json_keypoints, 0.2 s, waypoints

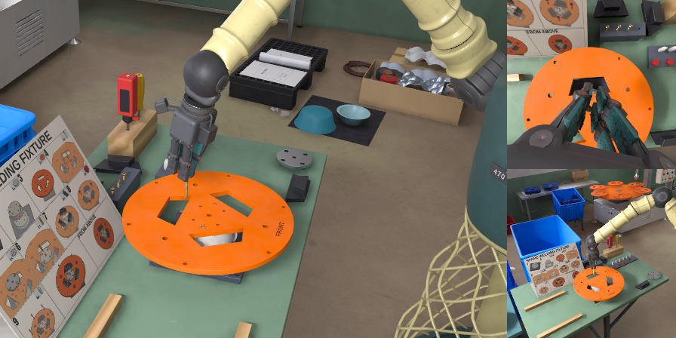R 837 -280 197, 11 -19 -98, -87 -50 0, 10. Base. Camera 1308 813 911, -44 -74 -51, -88 46 9
{"arm": {"points": [823.5, -257.3, 314.3, 849.4, -272.2, 197.2, 823.8, -286.9, 197.1]}, "base": [0.0, 0.0, 0.000]}

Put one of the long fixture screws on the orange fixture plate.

{"arm": {"points": [819.9, -235.1, 306.1, 841.6, -251.8, 188.8, 824.3, -261.7, 188.8]}}
